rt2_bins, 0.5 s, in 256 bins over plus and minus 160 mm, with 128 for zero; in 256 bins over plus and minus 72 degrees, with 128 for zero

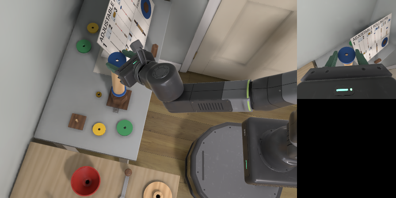R 693 -185 351, 61 -53 -59, -66 -75 0, 56. Camera 634 228 1132, -5 -35 -94, -99 -7 8

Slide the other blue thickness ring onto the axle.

0 128 128 116 128 128 128 147
